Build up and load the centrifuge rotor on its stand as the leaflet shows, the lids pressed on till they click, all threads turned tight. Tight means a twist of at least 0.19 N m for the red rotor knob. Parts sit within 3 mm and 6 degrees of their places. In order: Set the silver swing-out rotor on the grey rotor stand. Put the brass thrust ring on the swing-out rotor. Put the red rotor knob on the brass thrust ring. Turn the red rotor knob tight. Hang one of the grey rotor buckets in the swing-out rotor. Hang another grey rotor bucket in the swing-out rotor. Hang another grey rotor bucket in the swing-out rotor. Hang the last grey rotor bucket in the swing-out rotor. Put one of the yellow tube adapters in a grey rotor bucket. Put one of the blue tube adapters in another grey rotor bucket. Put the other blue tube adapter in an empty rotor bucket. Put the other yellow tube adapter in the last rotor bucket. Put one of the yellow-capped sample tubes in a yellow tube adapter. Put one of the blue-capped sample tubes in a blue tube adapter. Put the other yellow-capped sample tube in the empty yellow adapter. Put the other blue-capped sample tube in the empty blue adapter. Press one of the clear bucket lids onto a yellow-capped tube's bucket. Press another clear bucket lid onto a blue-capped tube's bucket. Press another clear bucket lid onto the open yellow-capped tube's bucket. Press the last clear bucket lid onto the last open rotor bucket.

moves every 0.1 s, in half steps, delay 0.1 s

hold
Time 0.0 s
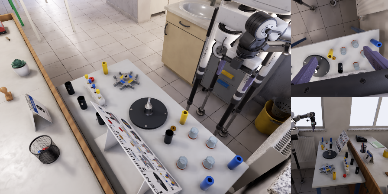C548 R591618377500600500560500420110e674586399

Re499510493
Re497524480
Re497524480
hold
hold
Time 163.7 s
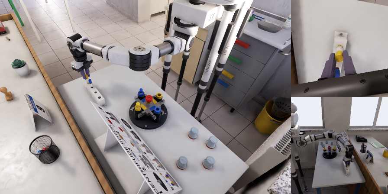C548 R417672441501600500552500585018e496608400

R501428498
R503406499
R508394497e512458504
R519392494
R539406486
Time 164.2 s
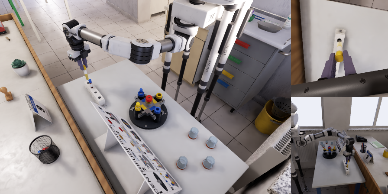C548 R417652441500600500552500585018e498598401

R561424477
R581450470
R596478466
R602496463
R605502462
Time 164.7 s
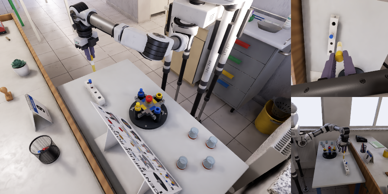C548 R435634435500600500552500585018e514589393

R605502462
R605502462
R605502462
R605502462
R604502464
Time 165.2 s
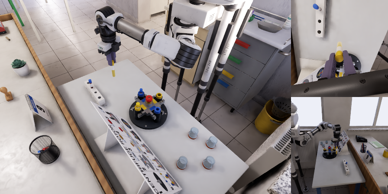C548 R464634424500600500552500585018e542590383

R604502464
R605502462
R605502462e628504518
R603500461e628502530
R603500461e628500543
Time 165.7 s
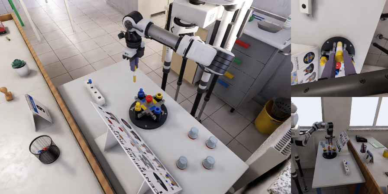C548 R493634414500600500552500585018e575594382

R602506463e626504553
R601514464e623508563
R583526470e598508559
R550538481e560516537
R522534491
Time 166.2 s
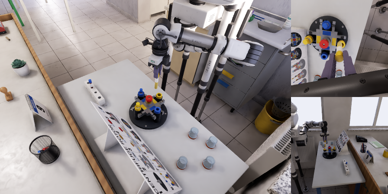C548 R519637405500600500552500585018e607596397

R506518496
hold
hold
R501516498
R504530497497500501500
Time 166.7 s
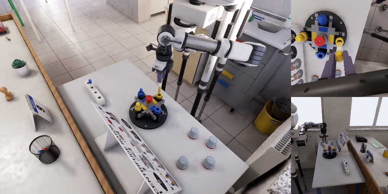C548 R522642404500600500552500585018e611599399

R503532499
R502530501
R500542500
R500556500
R500562500
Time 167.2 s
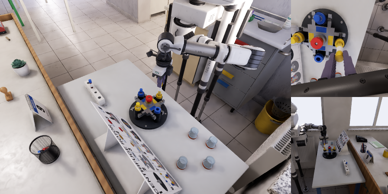C548 R523649404500600499552501585018e612604399

R500562500
R500548500
R500530500
hold
hold
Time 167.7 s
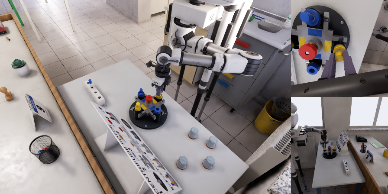C548 R523665404500600499552501585018e613610398

R500504500
hold
R500504500500500500512
hold
hold
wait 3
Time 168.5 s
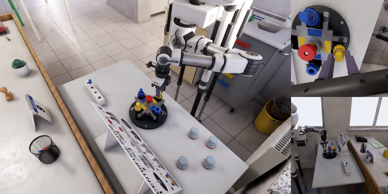C548 R523665404500600499552501585026e613610398

R500494500
R500474500
R496454500
R469448509
R435454518502500501503
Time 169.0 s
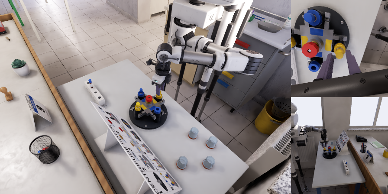C548 R523662404500600499552501585030e612608398

R413472525
R405488528
R404498529
R404500529500500500505
R402504529
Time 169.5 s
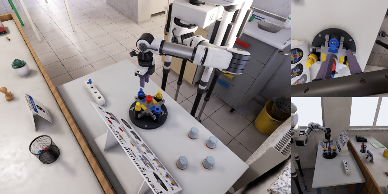C548 R500653410500600500552500585033e587598385

R402506529
R403508527
R405510528500500500503
R405512528
R402512529
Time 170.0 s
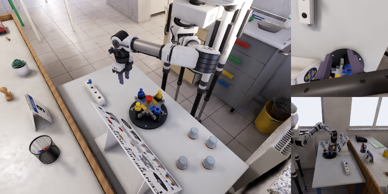C548 R473655418501600500552500585038e555594380

R402512529501500503500
R403512527
R405514528
R405514528
R405514528
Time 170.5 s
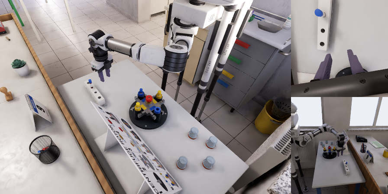C548 R447659425501600500552499586038e527596385

R409514525
R426512521
R448508514
R475504505
R493502501
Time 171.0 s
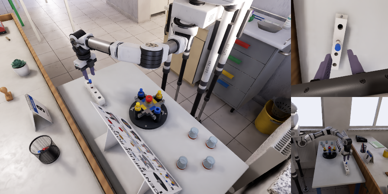C548 R425662431501600500552500586038e506600394

hold
hold
R500514500
R498528499
R498534499
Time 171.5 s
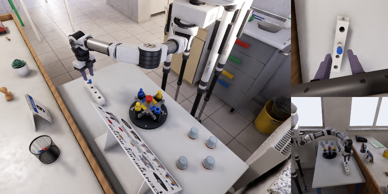C548 R424664431500600500552500585038e506601394

R500534500
R500528500
R500518500
R500510500
hold
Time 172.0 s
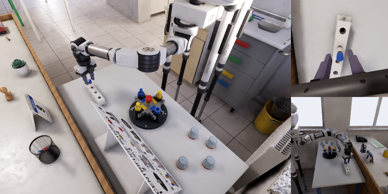C548 R424672431500600500552500585038e505604393

hold
hold
R500498500500500500474
hold
R500500500
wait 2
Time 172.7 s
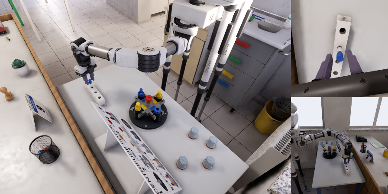C548 R424672431500600500552500585034e505604393

hold
R500486500
R500460500500500500496
R501430498
R503408499
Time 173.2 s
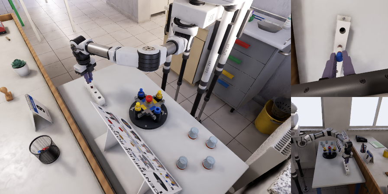C548 R424670431500600500552500585015e505602394

R508396497
R515396492
R531406482
R553420471
R573446459
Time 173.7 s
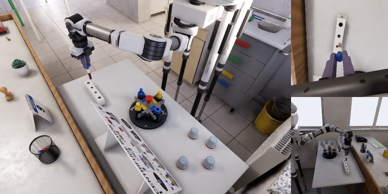C548 R428641429500600500552500585015e511590395

R585476452
R592494448
R594500447
R594502447
R594502447e598516476
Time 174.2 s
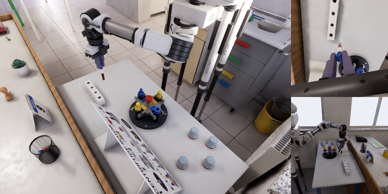C548 R451634417500600500552500585015e535586386

R594502447
R593502446
R593500446
R594500447
R594500447
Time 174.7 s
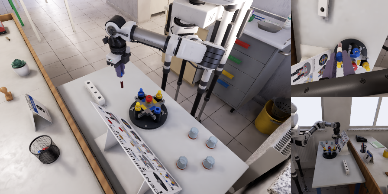C548 R477634402499600500552500585015e563591382

R593500446
R594500447
R594502447e597496539
R592506448e592490545
R591512450
